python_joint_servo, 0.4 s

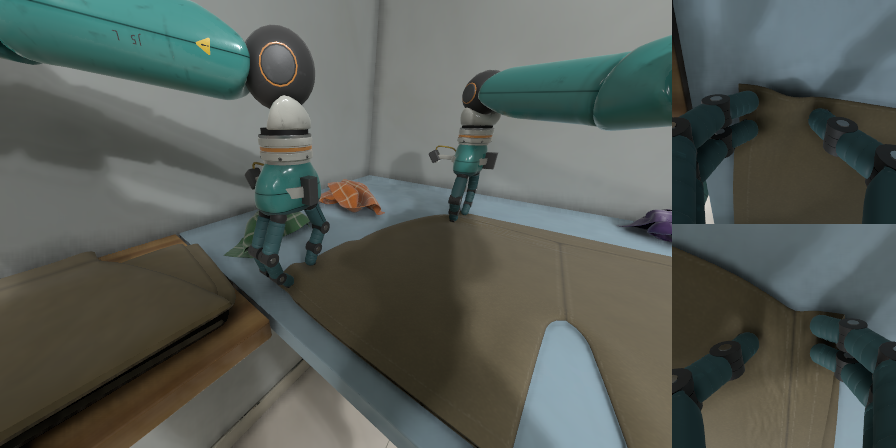R joints 85 33 -27 37 46 -94 50, 670 -278 -22, 1 -1 -100, 77 -64 1, 37, tips 0 -27 145, 12 27 146, -12 27 147. L joints 97 44 -81 101 -97 79 39, 463 56 -22, 0 -1 -100, 77 -64 0, 36, tips 0 27 145, 12 -26 147, -12 -27 146. Torso joints 423. Base. Head 0 25. Camera 193 0 169, 91 0 -42, 0 -100 0
right.servo_j([1.484, 0.572, -0.470, 0.645, 0.805, -1.646, 0.874])
right.gripper.move(0.037)
right.move_thumb(0.000, -0.027, 0.145)
right.move_index(0.012, 0.027, 0.146)
right.move_middle(-0.012, 0.027, 0.147)
left.servo_j([1.698, 0.766, -1.412, 1.755, -1.700, 1.382, 0.676])
left.gripper.move(0.036)
left.move_thumb(0.000, 0.027, 0.145)
left.move_index(0.012, -0.026, 0.147)
left.move_middle(-0.012, -0.027, 0.146)
torso.move(0.423)
base.move(0.000, 0.000, 0.000)
head.move(-0.001, 0.437)

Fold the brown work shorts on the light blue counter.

right.servo_j([1.468, 0.573, -0.467, 0.675, 0.809, -1.658, 0.890])
right.gripper.move(0.024)
right.move_thumb(0.000, -0.019, 0.145)
right.move_index(0.012, 0.021, 0.146)
right.move_middle(-0.012, 0.020, 0.146)
left.servo_j([1.698, 0.754, -1.412, 1.731, -1.704, 1.377, 0.666])
left.gripper.move(0.023)
left.move_thumb(0.000, 0.019, 0.145)
left.move_index(0.012, -0.018, 0.147)
left.move_middle(-0.012, -0.020, 0.146)
head.move(0.001, 0.437)
